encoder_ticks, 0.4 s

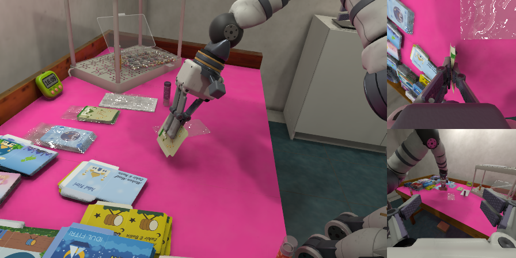R joints 159 95 61 141 -19 -32 117, 312 -113 292, 24 97 -7, 97 -24 3, 120. L joints 159 -20 -44 121 48 -24 -75, 363 440 69, 3 45 -89, -23 -87 -44, 1. Torso joints 348. Camera -70 759 413, 64 -55 -53, -60 -79 11
3862,3131,2742,3656,1836,1685,3383,120,3862,1821,1553,3423,2589,1773,1193,1,348

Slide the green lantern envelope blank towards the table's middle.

3862,3131,2742,3656,1836,1685,3382,120,3899,1771,1701,3493,2051,1875,1921,0,348
